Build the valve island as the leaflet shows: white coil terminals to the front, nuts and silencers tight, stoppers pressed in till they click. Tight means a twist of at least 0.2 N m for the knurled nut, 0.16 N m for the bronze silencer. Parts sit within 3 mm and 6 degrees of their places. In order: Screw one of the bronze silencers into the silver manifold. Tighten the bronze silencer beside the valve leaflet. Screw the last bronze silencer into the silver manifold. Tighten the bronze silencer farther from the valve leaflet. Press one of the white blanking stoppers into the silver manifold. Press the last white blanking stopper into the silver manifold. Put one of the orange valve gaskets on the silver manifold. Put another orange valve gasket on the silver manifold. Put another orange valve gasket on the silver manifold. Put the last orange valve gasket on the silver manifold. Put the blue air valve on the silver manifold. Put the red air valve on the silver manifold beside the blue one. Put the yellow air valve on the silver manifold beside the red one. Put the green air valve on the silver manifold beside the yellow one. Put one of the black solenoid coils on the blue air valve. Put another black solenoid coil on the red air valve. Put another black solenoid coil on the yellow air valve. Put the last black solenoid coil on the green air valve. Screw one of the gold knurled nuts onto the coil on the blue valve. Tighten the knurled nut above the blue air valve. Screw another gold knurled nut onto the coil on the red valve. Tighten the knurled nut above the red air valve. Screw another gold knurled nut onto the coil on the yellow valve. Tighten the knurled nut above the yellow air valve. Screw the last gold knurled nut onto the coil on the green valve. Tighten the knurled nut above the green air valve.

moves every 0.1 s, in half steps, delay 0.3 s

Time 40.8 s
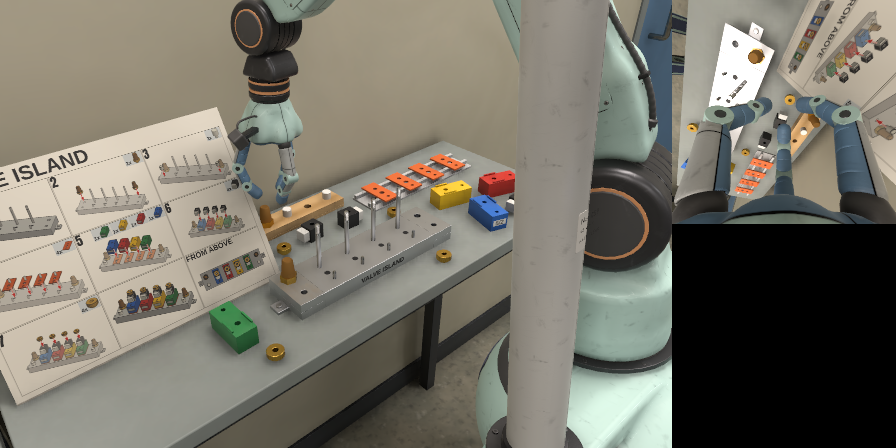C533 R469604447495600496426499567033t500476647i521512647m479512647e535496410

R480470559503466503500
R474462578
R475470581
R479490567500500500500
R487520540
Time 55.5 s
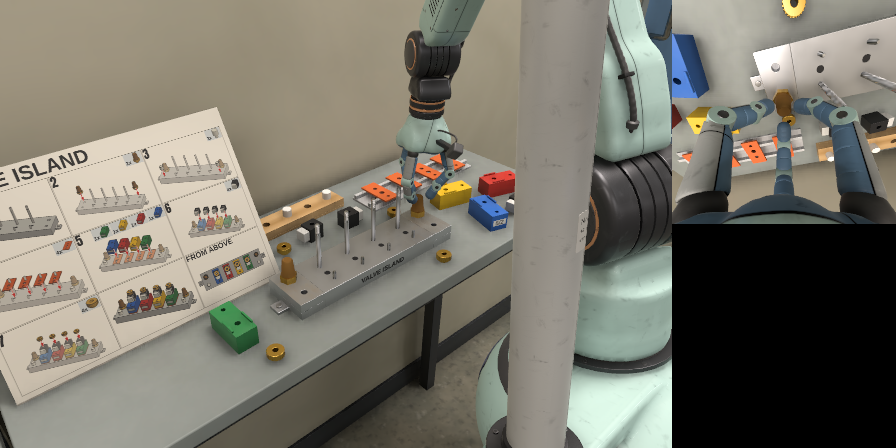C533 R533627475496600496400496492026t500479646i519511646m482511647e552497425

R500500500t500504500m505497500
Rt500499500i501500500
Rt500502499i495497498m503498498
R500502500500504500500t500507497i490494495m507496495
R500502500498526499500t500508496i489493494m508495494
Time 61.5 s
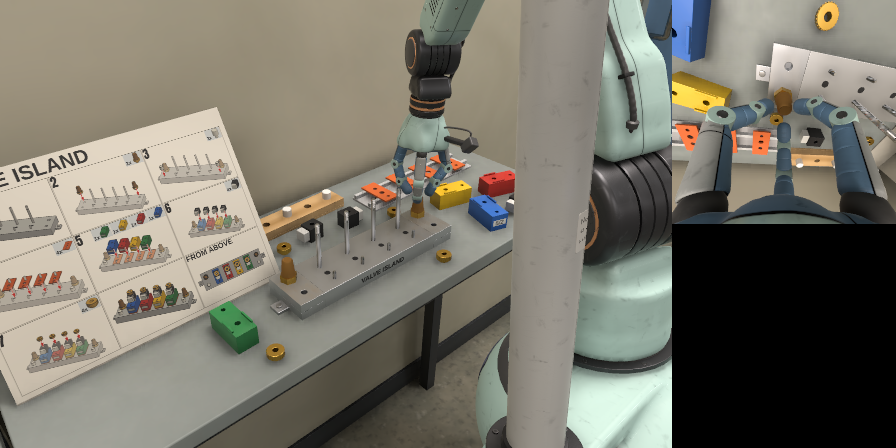C533 R533625475496600496415494448027t500478646i518510646m481511646e552496424

R500522500504430502500t500504500i496498500m503498500
R500516500502460501500
R500504500500486500500t500504500m504498500
Rt500504500i501500500m504498500
Rt500504500m504498500
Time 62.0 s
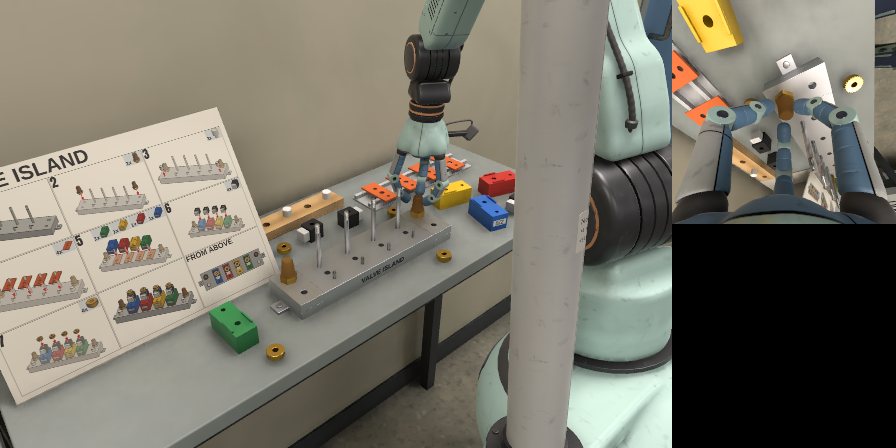C533 R533628475496600496479495402023t500480646i517510646m482510646e551497426

Rt500504500m504498500
Rt500504500m499500500
R500500500500504500500t500501500i498499499m502499499
R500500500500530500500t500503498i493496497m506496497
R500502500498560499500
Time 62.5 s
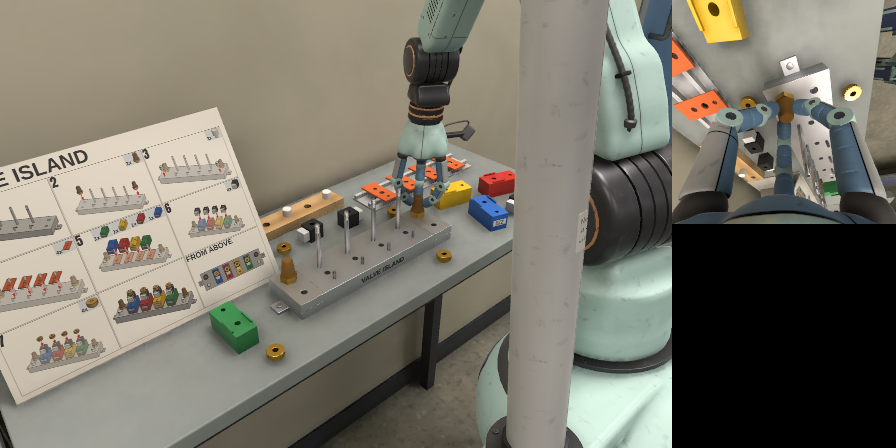C533 R533628475496600496482495402017t500486646i517510647m486508647e551497426

R500502500497586497500t500505497i493496497m507495496
R500500500495604496500t500506497i491497496m508494495
R500500500495612496500t500507497i490497496m508494495
R500500500493618495500t500508496i488497495m509493495
R498500499495616496500t500509495i487496494m510492494
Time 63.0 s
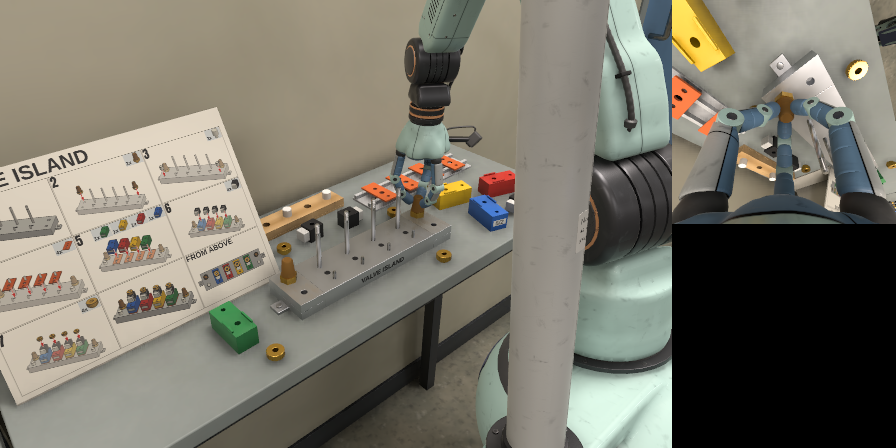C533 R533628475496600496436495423014t500486646i516507646m488508646e551497426

R498500499495616496500t500510495i486496494
R497500501495616496500
R497500501495614496500i487497494
R497500501495616496500t500510495
R497500503495616496500
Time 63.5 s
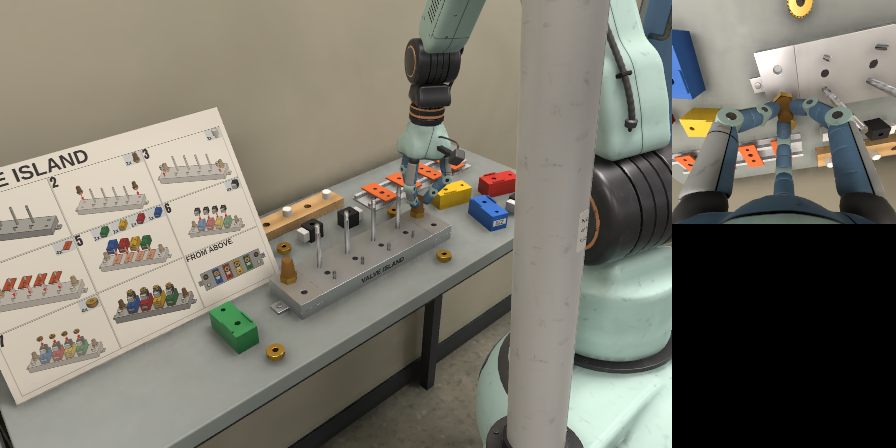C533 R533629475496600496403497523013t500486646i515507646m488506645e551497426

R497500503495616496500
R497500503495616496500
R497500503497614497500
R497500503497616497500
R497500503495616496500t500512494i490497495
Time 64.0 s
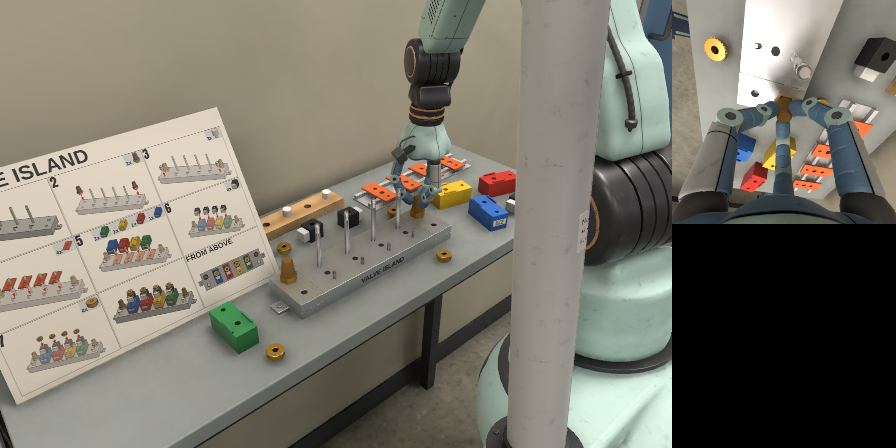C533 R534629475497600496478503597013t500485646i514507645m488505645e551497426

R498500505495618496500
R498500505495618496500
R498500504497614497500
R498500504497616497500
R500500504495618496500i492495496m513495494
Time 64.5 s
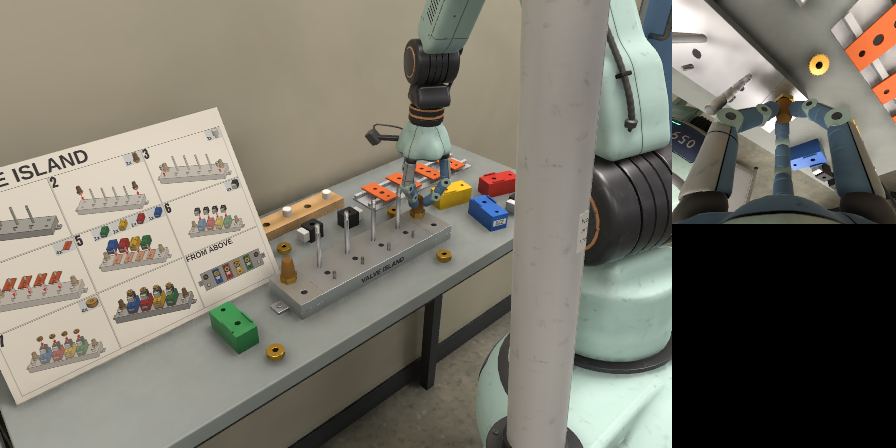C533 R533629474497600496577505563013t500485646i513507645m486505646e551498426

R500500504495616496500
R500500504495612496500
R500500504497594497500
R501500503497572497500t500508496i494496497m510495495
R501500503499542497500t500502499i498498499m504498498
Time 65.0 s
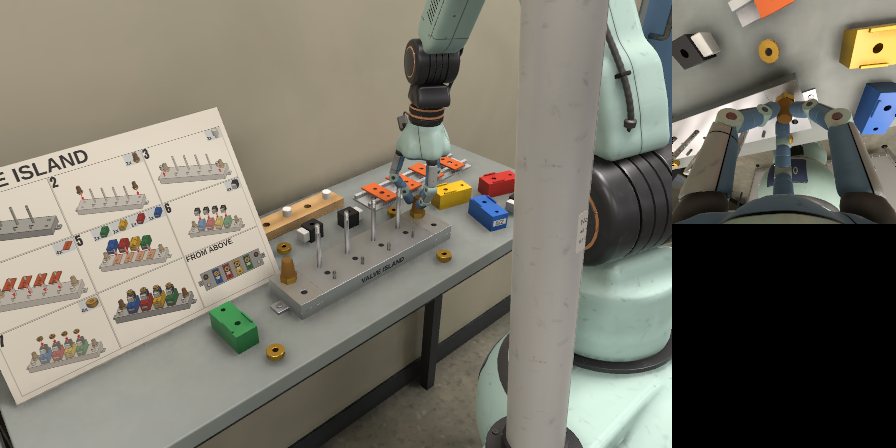C533 R533629475496600496591502459013t500486646i513508645m486506646e551497426

R501500503500518500500t500499500i501500500m499500500
R501500503500504500500t500496500i502501500m497501500
Rt500496500i503502500m497501500
hold
Ri500500499
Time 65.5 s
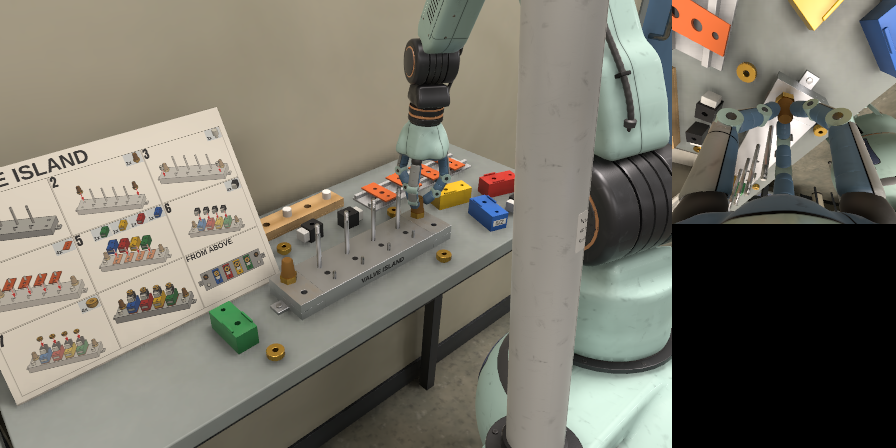C533 R533629475496600496562500422016t500485646i514509645m485508647e551497426

R500498500500496500500i499499500
R500488500502472501500t500498501i500500501m499501500
R500480500503446503500t500497500i501501501m499502500
R501484498503422503500t500497500i502501501
R500492500503404503500t500498500
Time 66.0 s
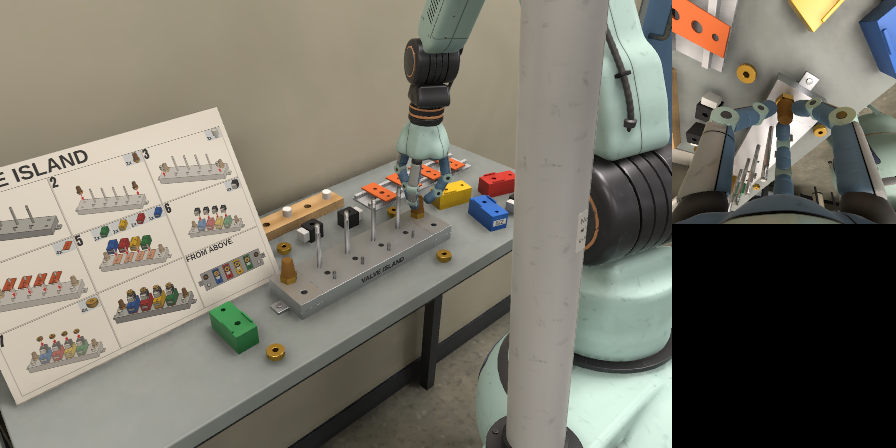C533 R533628475496600496566499425021t500482646i516510645m483509647e552497425

R499498502505398504500
R500500500505396504500
R500500500505394504500
R500500500505396504500
R500500500505398504500i501500500
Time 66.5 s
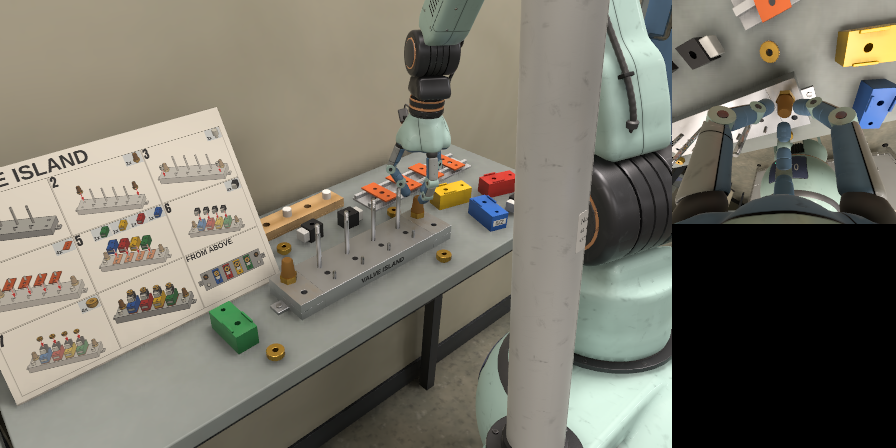C533 R533625475496600496600504498026t500479646i518510646m482510647e552496424

R500500500505394504500
R500500500503398503500
R500500500503396503500
R500500500505396504500
R500500500505396504500
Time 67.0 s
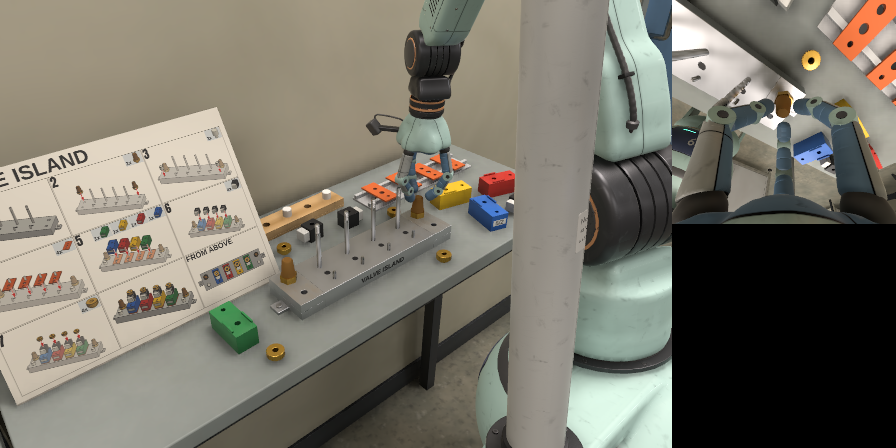C533 R533625475496600496555505583026t500479646i518510646m482510647e552496424

R500500500505394504500
R500500500505394504500
R500500500505394504500
R500500500505394504500
R500500500503396503500
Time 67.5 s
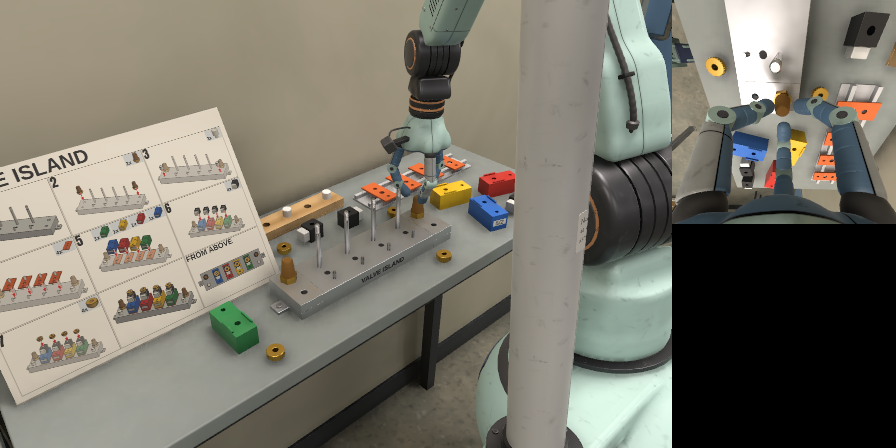C533 R533625475496600496460502592026t500479646i519510646m482510647e552496424

R500500500503396503500
R500500500505396504500
R500500500505396504500
R500502500505394504500
R500504500505398504500
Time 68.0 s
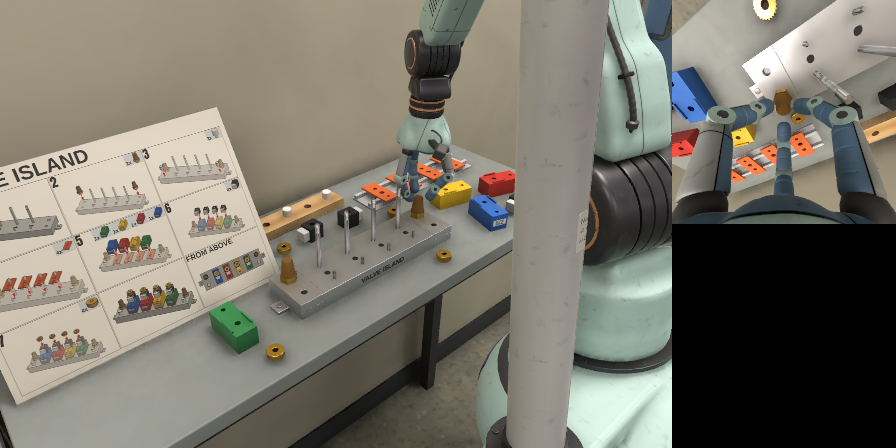C533 R533625475496600496401497516026t500479646i519510646m482510647e552496424

R500512500505414504500
R500520500504432502500t500504500i496498500m504498500
R500516500502460501500
Rt500504500i496498500m504498500
R500500500500498500500t500504500i500501500m504497500
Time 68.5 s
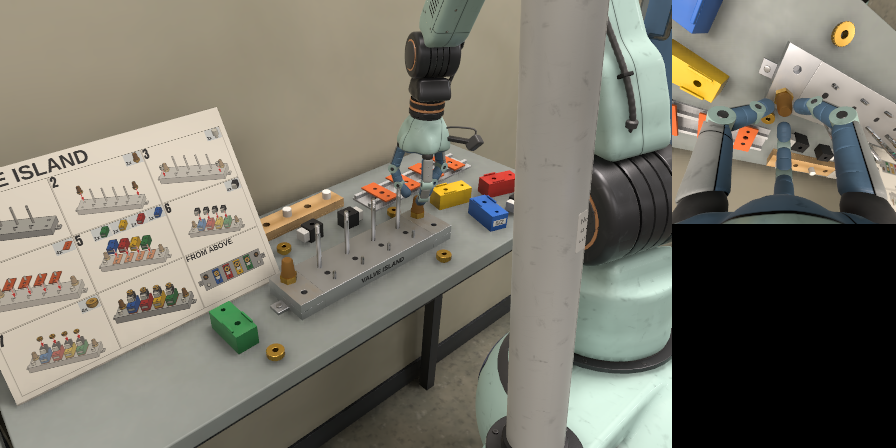C533 R533627475496600496427494432026t500479646i519510646m482510647e552497426

Rt500504500i501500500m504497500
Rt500504500m505497500
Rt500501500i497498499m503499499
R500500500500504500500t500504498i492496497m506496496
R501502498500528500500t500507496i488493494m510494493
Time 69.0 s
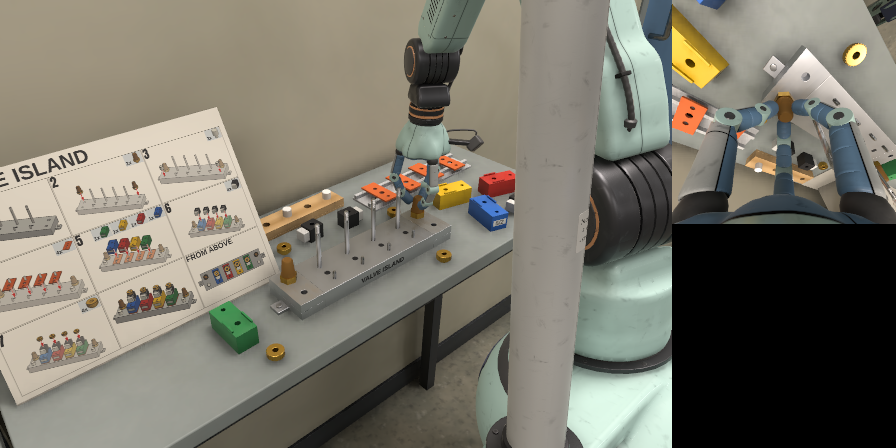C533 R533629475496600496435494424017t500485647i517510647m488507647e551498426

R500502500499556497500i490494495
R500500500495584496500i491495496m508495495
R500500500495602496500i491496496
R500500500495608496500t500508496i489496495m509494495
R500500500495614496500t500509495i487495494m510494494
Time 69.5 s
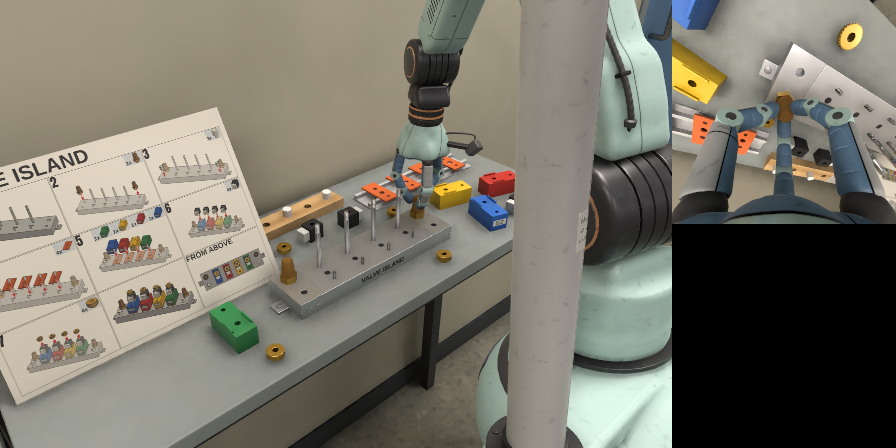C533 R533629475496600496411495456014t500485646i516508646m489506646e551498426

R500500500495612496500t500510495i486494493m511493493
R498500499495612496500
R498500499495612496500m511494494
R498500499495612496500i488495494
R497500501495610496500
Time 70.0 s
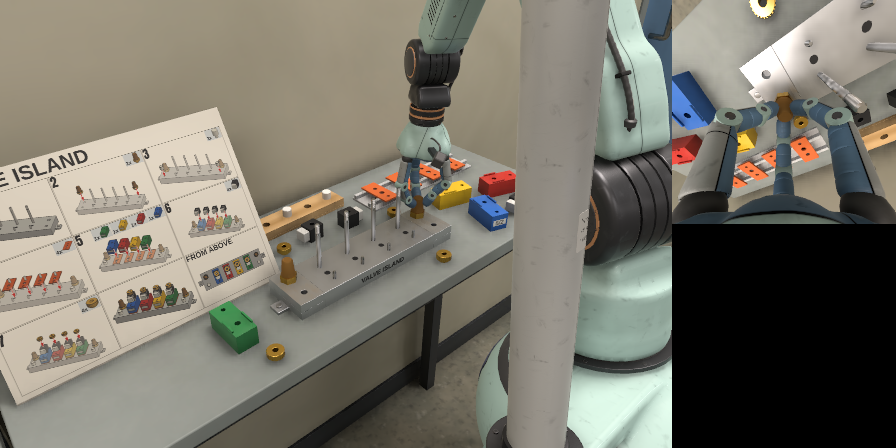C533 R533629475496600496417499556013t500485646i515507646m489505645e551498426

R496500500495612496500
R495500502497610497500
R497500503497612497500
R497498503495614496500
R496500505495610496500
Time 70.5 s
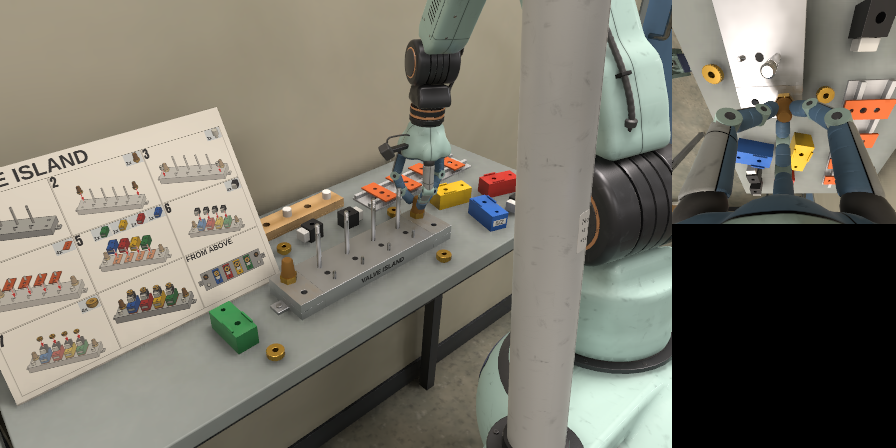C533 R534629475496600496509504600014t500485646i514508646m488505646e551498426

R496500505497594497500
R496498505499572497500t500509496i493495496m510496495
R496500505500542500500t500503499i498498499m504499499
R498500505500516500500t500499500i501500500m499500500
R498500504500504500500t500496500i503502500m498500499
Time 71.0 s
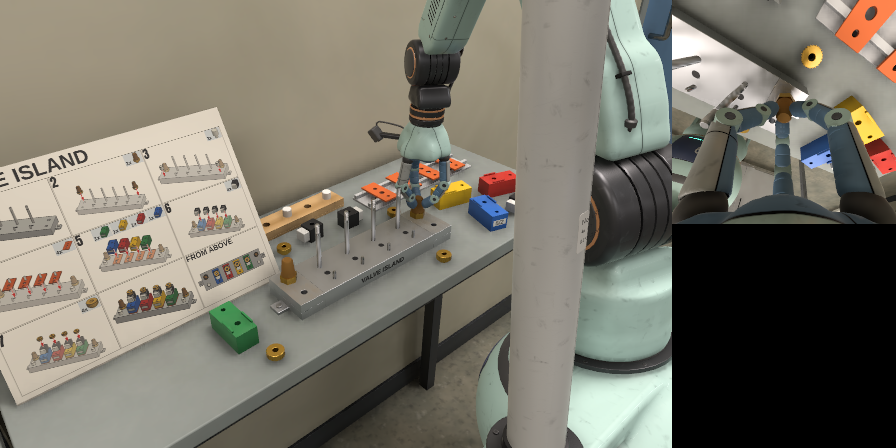C533 R533629474497600496585505553014t500485646i513508645m487505646e551498426

Rt500495500i505503500m497502499
Rt500491500i507504501m492506499
Rt500494500m492507500
Rt500496500m495505500
hold
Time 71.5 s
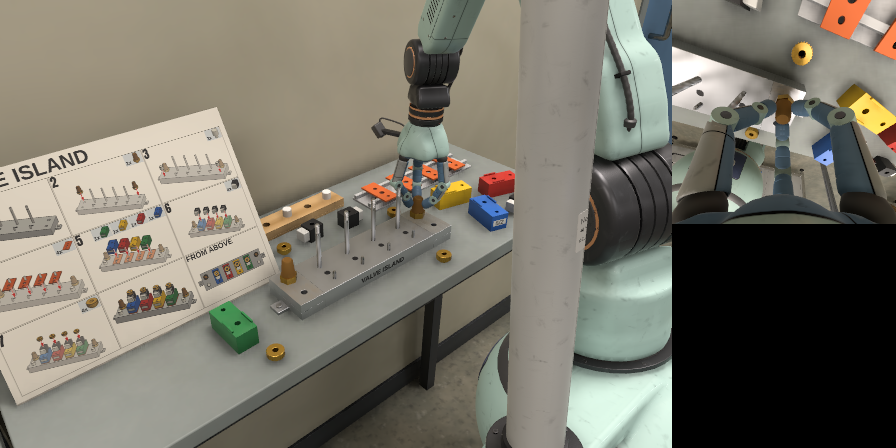C533 R533629475496600496588505547025t500478646i518510646m482508646e551498426

R500502500i501501500m501500500
R501512498503500497500
R502524496504500495500
R500524496504500495500
R500520496504500495500t500505500i497498500m503498500
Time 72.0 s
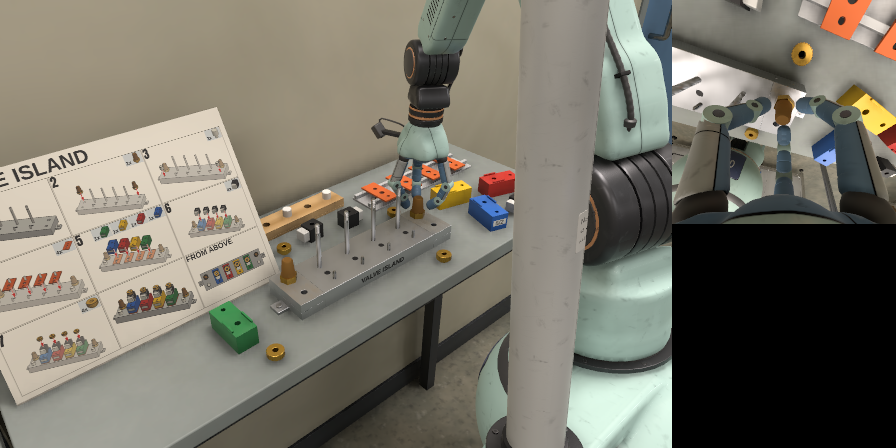C533 R533630475497600497588504547035t500475646i521512646m478513646e551498427

hold
Rt500505500i497498500m503498500
Rt500505500i496498500m503498500
Rt500505500i496498500m503498500
Rt500499500i501500500m503498500
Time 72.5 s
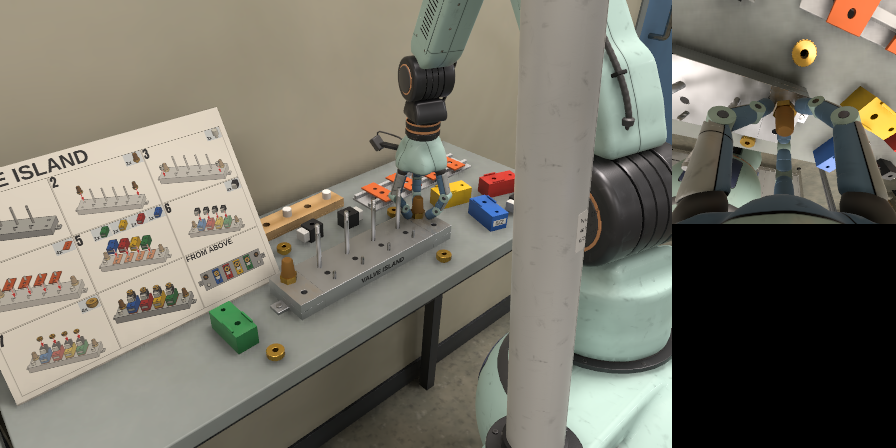C533 R533634474500600500588500547027t500479646i519511646m481511646e549499428

Rt500499500i501500500m503498501
Rm504498501
R500502500500502500500t500509497i490494496m508495496
R500502500500504500500t500516493i482490491m516491490
R500502500500506500500
R500500500500512500500t500515492i481490489m516490489
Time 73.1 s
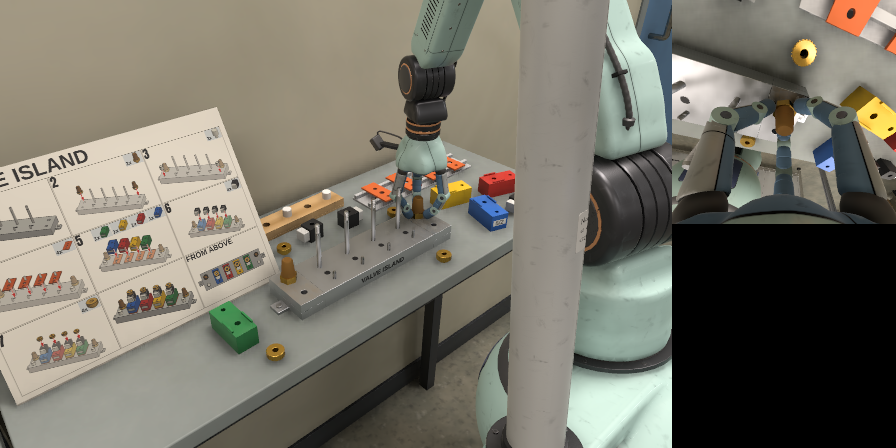C533 R533634474500600500588500547024t500480647i519511647m484509647e549499428

R502500501500522500500t500516492i480489489m517489489
R502502501500536500500t500518491i477488487m519488487
R500502500500546500500t500520489i475487484m521487485
R502502501500550500500t500521489i473487483m522485484
R501502503500550500500
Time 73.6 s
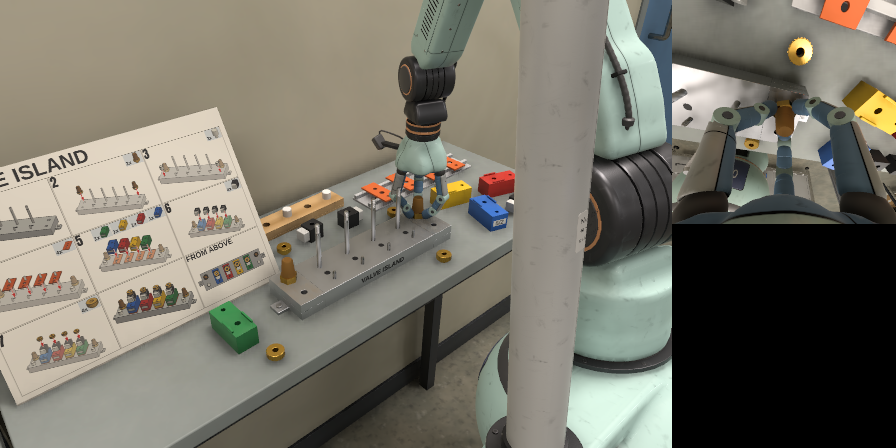C533 R533634474500600500594500534020t500483646i517509646m486509646e549499428

R501502503500552500500i472489483m520484485
R501502503500550500500
R501502503501544498500
R503502503499534497500
R503502503500520500500i470492483m518481486
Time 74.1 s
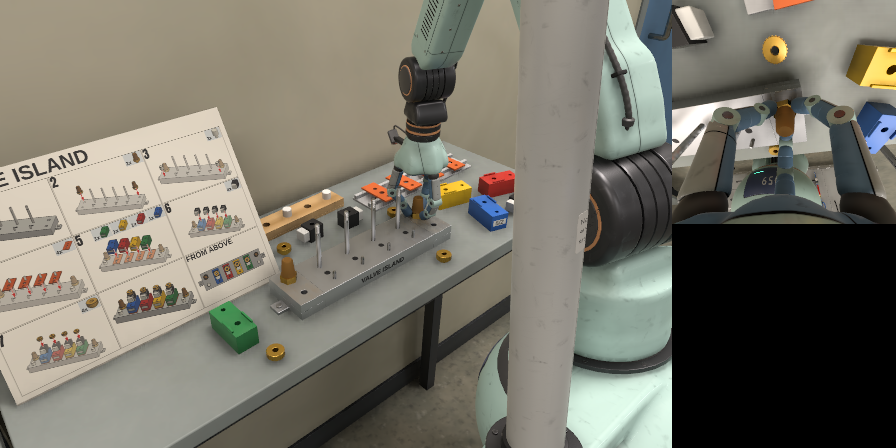C533 R533635474499600500599501488020t500483646i518507646m487510645e549499428

Ri468494483m516480486
hold
Ri467495482m515478486
Rt500516492i475493487m514486490
Rt500506498i491499497m504494497
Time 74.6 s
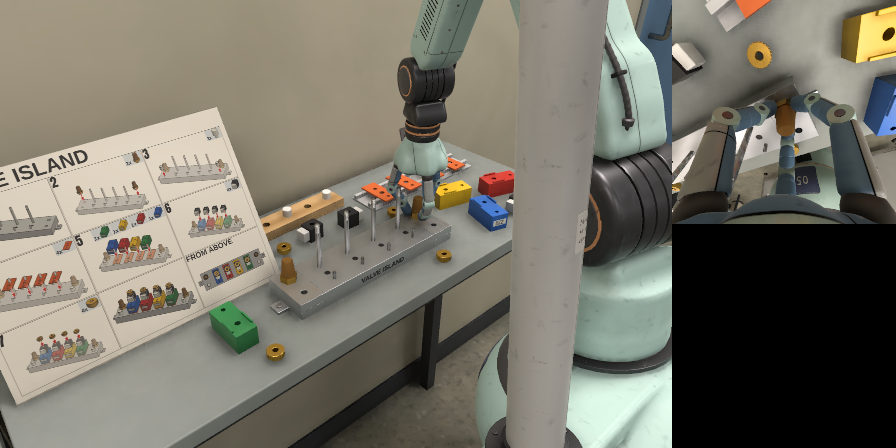C533 R533635474500600501595500469020t500483646i520506646m489512645e549499428

Rt500499500i501500500m499500500
Rt500497500i502502500m497501500
Rt500496499i504503500m496502500
hold
Ri501500500
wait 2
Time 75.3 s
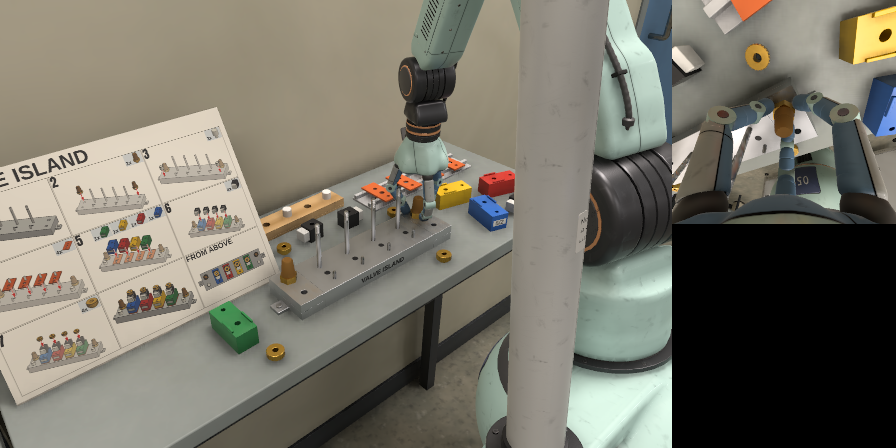C533 R533635474500600501595500468029t500477646i523507646m485514645e549499428

hold
R500482500
R500460500500496500500
R501438498500482500500i499501500m499500500
R496428498500470500500t500499501i499503501m497499501
R477440503500466500500i498504501m496498501
R453462508500466500500m496498501
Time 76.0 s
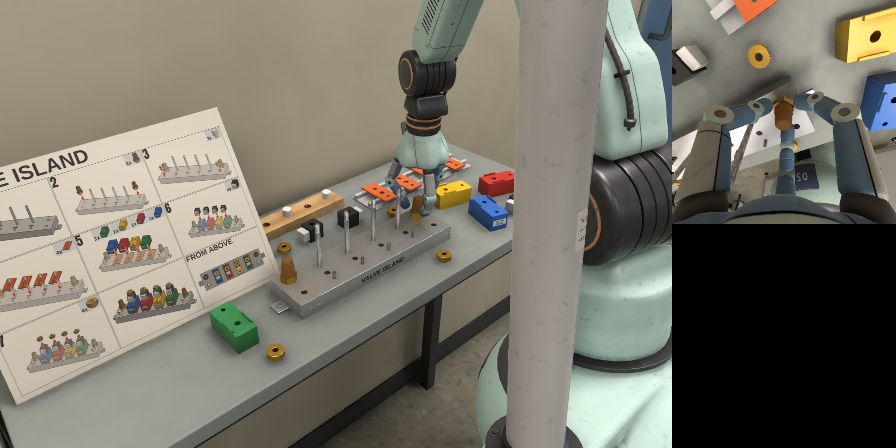C533 R533629474500600501596500471030t500477646i523507646m484515645e551496423

R421482511502460501500i499502500
R397494511502452501500
R382502514502444501500m499500500
R382508514501444503500
R378512514501444503500
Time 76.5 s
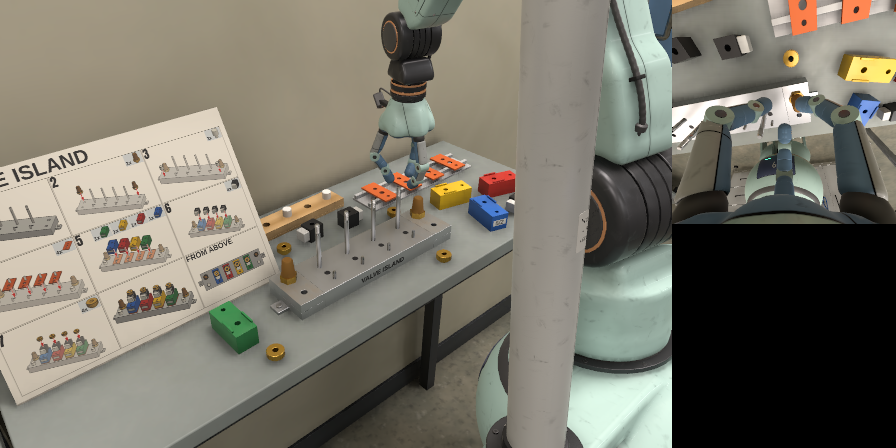C533 R520617476500600502600500507032t500476647i521511647m480512646e548495419

R380512515504446502500
R382516514504446502500
R390522513504446502500
R417532509503456503500
R449538506503470503500
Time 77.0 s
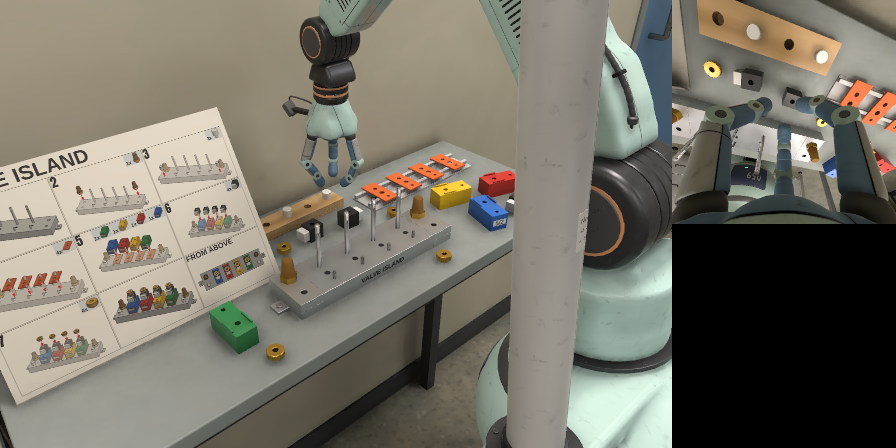C533 R487619480499600503583499556032t500476647i521512647m479512646e532505426

R477532503501484503500
R493522501
R500512500
R502504501500500500500
hold
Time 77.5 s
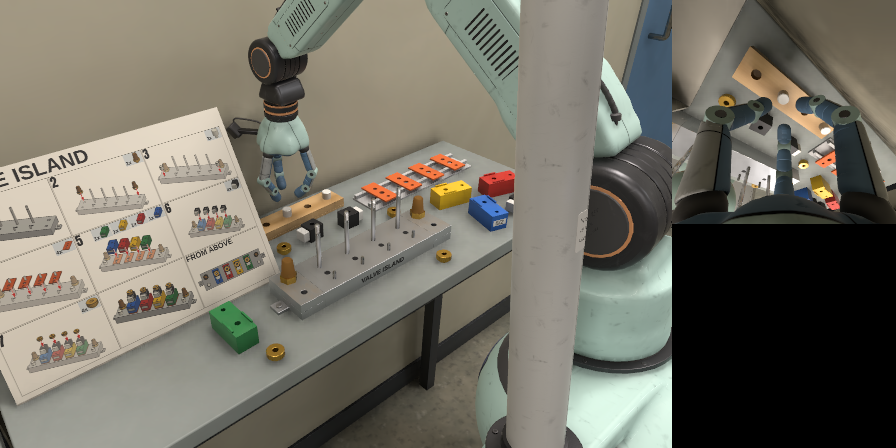C533 R471627481497600504562499578033t500476647i521512647m479512646e523514430

hold
hold
R503512499
R503524499
R503532499
R500534500
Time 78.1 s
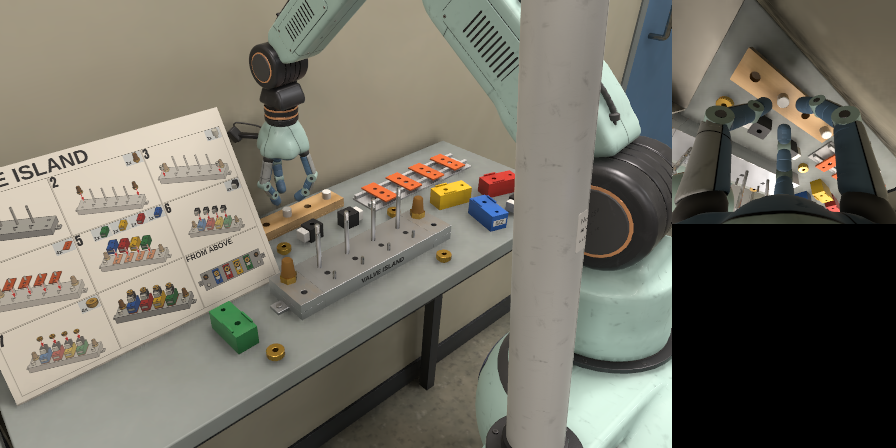C533 R471628482497600504562499578033t500476647i521512647m479512646e523514430

R500526500
R500516500
hold
hold
Rt500506500i495498500m504497500
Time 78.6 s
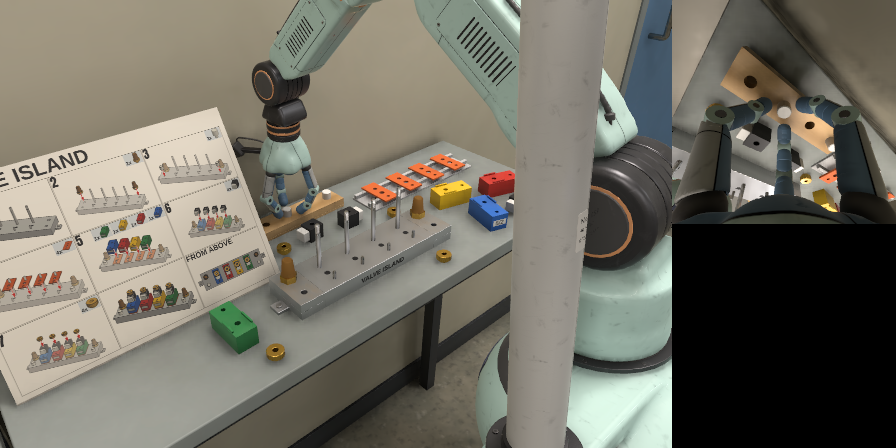C533 R471636481497600504562499578033t500476647i521512647m479512646e521518432

hold
Rt500506500i495498500
Rt500506500i495497500m504498500
Rt500506500i495497500m504498500
Rt500506500i495497500m504498500
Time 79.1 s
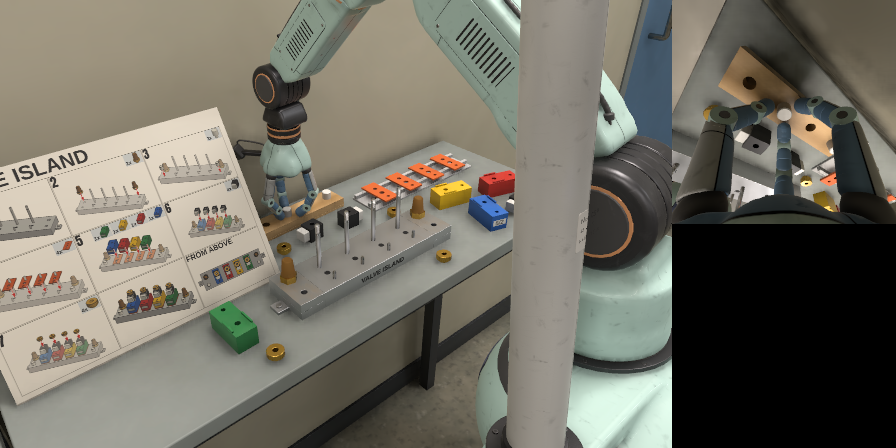C533 R471637481497600504562499578024t500481647i518510647m482510647e521518432

Ri497498500m504498500
Rt500502499i498498499m501499500
R500502500t500505497i493496496m505497497
Rt500509496i489493494m509495495
Rt500510495i487492493m511494494
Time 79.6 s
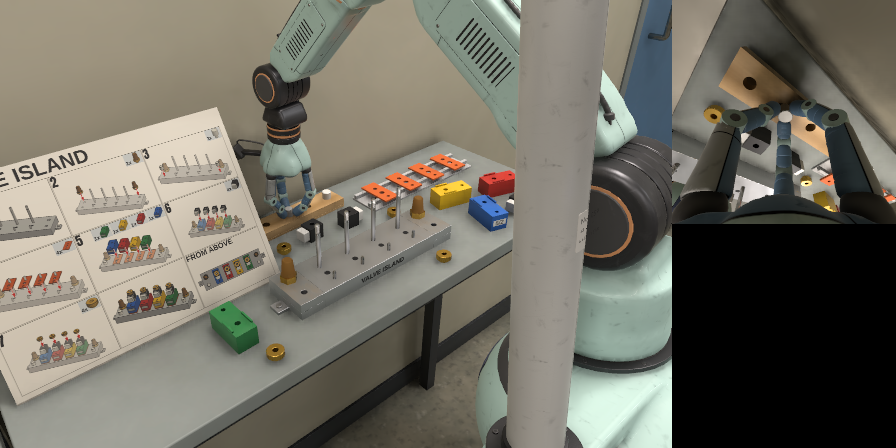C533 R471637481497600504562499578015t500487648i514508648m486508647e521518432

R500498500
R500494500
R500482500
R500470500t500508496i490493494m509495495
R500466500t500506497i492494495m507496496
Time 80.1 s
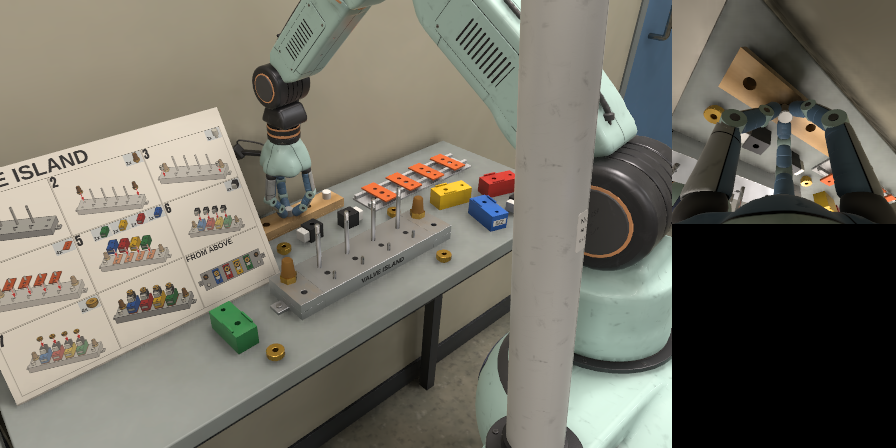C533 R471636481497600504562499578012t500488647i513508647m487508646e521518432

R500470500
R500482500
hold
hold
R502482496500504500500
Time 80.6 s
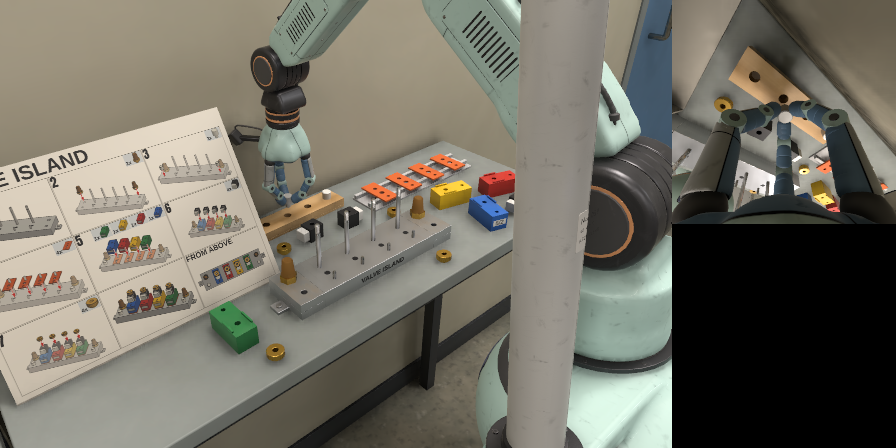C533 R471629481497600504562499578013t500487647i513508647m486508646e523514430

R503466488500512500500
R508458458500530500500
R512458422500548500500
R517462396498558499500
R520470384499562497500t500508496i490494495m509495496
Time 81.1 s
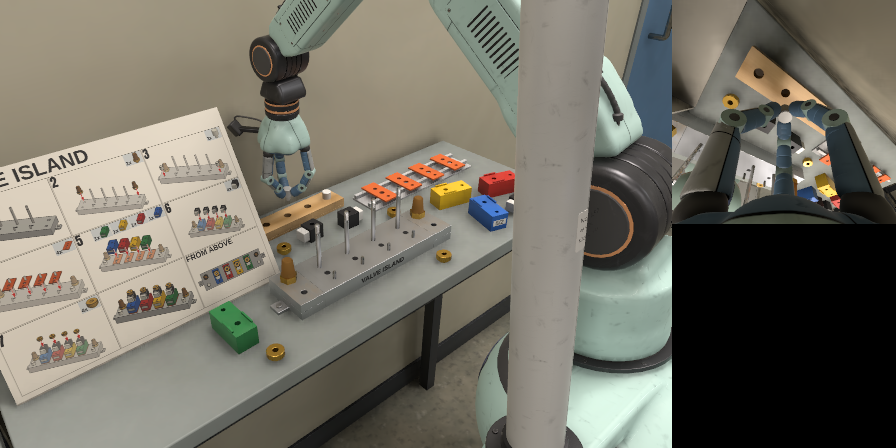C533 R472623477497600504571499571013t500487647i513508647m486508646e526509426

R522474381499564497500t500509496i489493494m510494495
R522476381498558499500i488493494
R523476379498538499500
R522480381
R520490391i489492494
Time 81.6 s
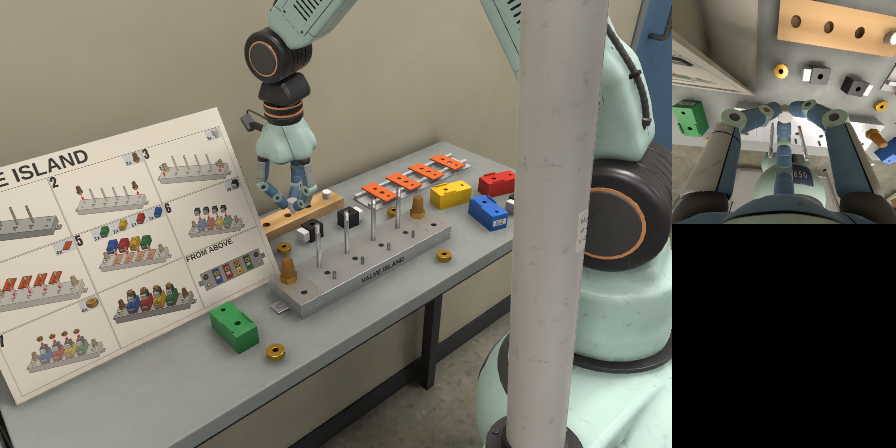C533 R477614447500600506598499522012t500488647i513508647m486508646e535495409

R516504409
R509528445
R503552473
R500564491t500508496i491493495m509495496
R498564499t500507497i492494496m507496497
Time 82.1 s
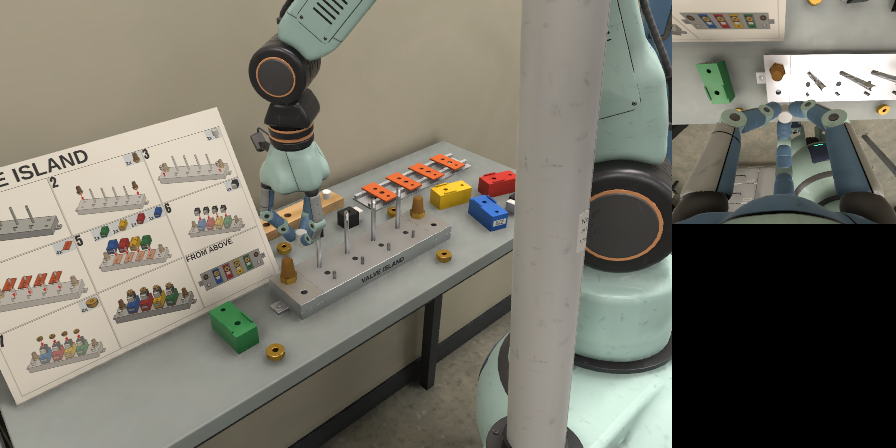C533 R482614421500600506599499515012t500488647i512508647m486508646e541490398

R502548501t500508496i491494495m508495496
R502530501i490493494m510494495
R500512500i491493495m509495496
Rt500507497i492494496m508496496
R500500500
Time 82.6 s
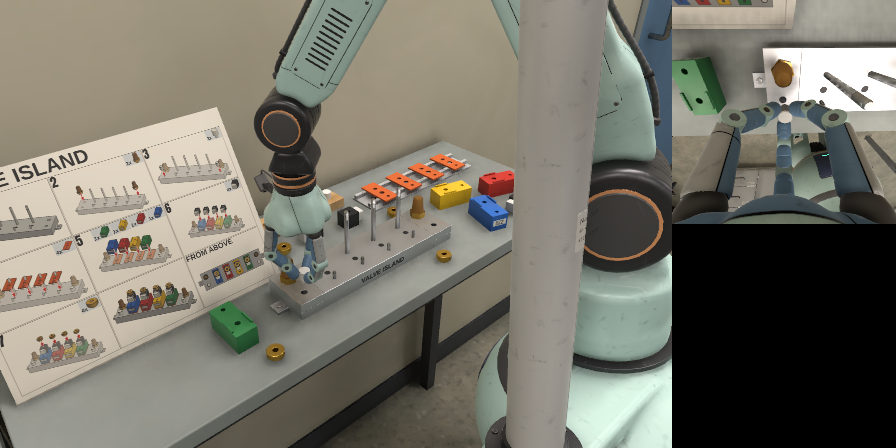C533 R482628420501600505599498516013t500488647i513508647m486508646e531495402

hold
hold
R498504499
R496510498
R498512499
R500510500
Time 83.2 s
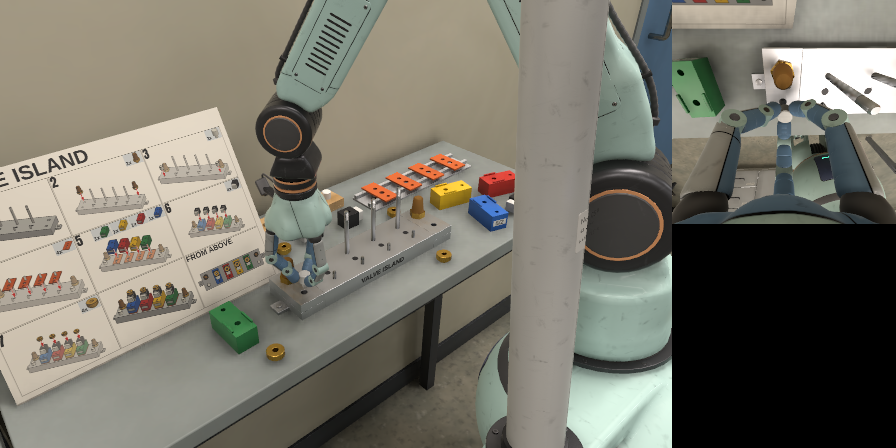C533 R482629420500600505599499516013t500487647i513508647m487508646e530496402

R500510500
R500512500
R500512500
R500512500
R500510500
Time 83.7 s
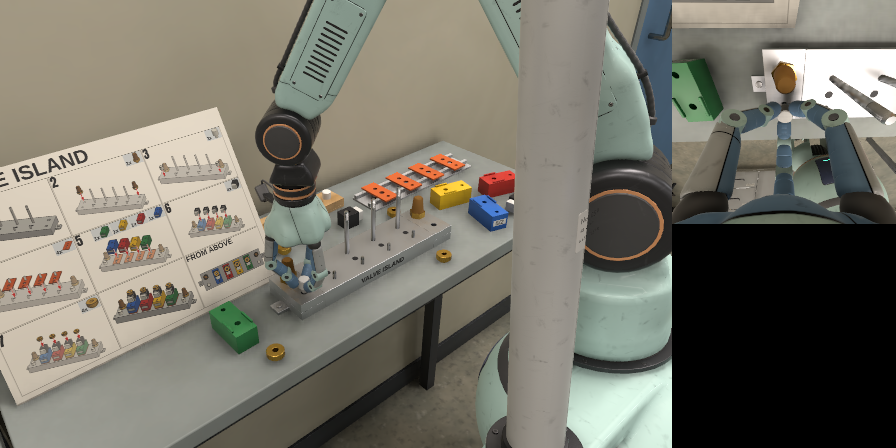C533 R482632419501600505599499516013t500487647i513508647m487508646e528497403

R500508500
R500508500
R500510500t500508496i490494495m508495496
Ri489493494m509494495
Rt500509496i488492494m510493495
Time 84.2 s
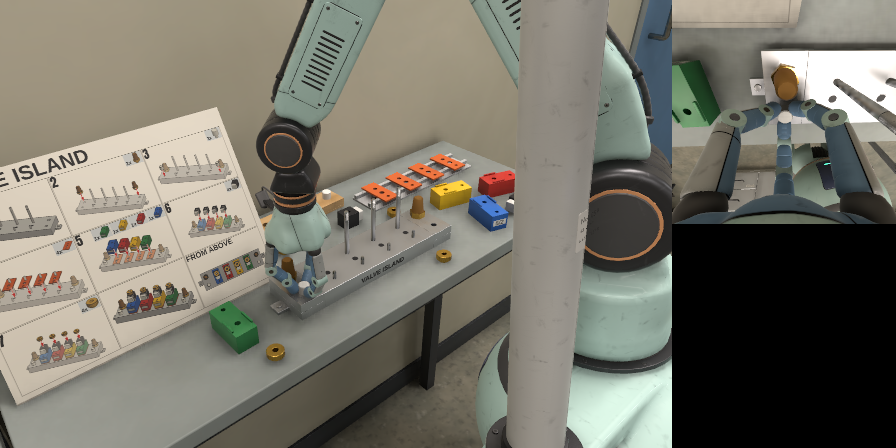C533 R482634419500600505599499516013t500487647i513508647m487508646e526498404

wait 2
R502502501
R502498501
R500496500
R500496500t500508496i490494494m508495495
R500496500i491495495m507496496
Ri490494494m509495495
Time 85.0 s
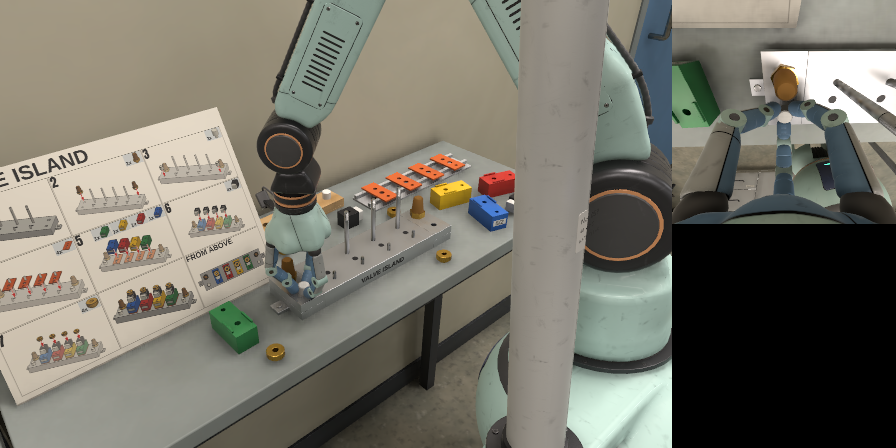C533 R482634420500600505599499516012t500487647i513507647m487507646e527498404

Rt500509496i489493494m510494495
Rt500510495i489493493m510494494
Rt500507497i491494495m508495496
Rt500502499i497498499m503498499
Rt500499500i501501500m499501500
Rt500497500i503502500m497502500
Rt500495499i504502499m496503499
Rt500494499i504502499m495503499
Rt500496500m499501500
Ri501501500
hold
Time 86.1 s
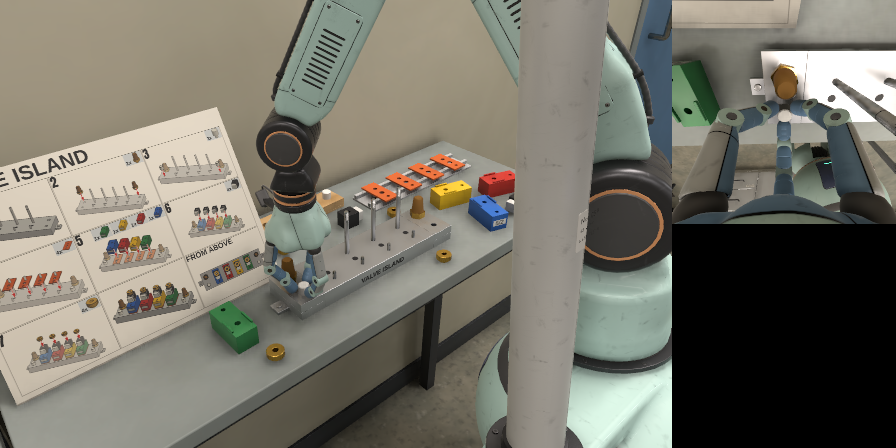C533 R482634420500600505599499516021t500483647i516509647m483510646e527498404

hold
R500480500
R500458500500498500500
R501430498500488500500
R500412500500480500500t500496500i503501500m497502500
R501420507500480500500
